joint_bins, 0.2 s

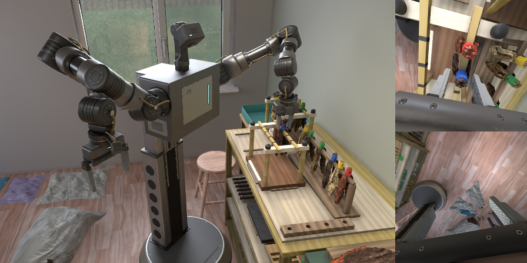R joints 15 136 -22 112 -69 40 104, 270 -599 404, 0 0 -100, 0 -100 0, 110. L joints 125 39 -123 127 -66 16 128, 431 275 253, 0 -1 -100, 71 70 -1, 44. Torso joints 767. Camera 940 -1033 931, -55 70 -46, 79 61 -3

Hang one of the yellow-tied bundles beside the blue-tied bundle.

128 128 128 128 128 128 128 255 137 128 132 127 123 140 127 101 128
